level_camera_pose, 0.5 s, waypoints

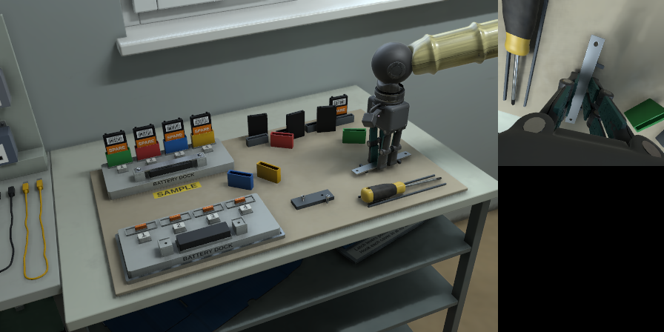R 281 631 1007, 0 100 0, -46 0 89, 19. Base. Camera 667, -3 54 84, 100 5 0
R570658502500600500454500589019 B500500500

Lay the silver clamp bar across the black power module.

R559650494500600500455500589000
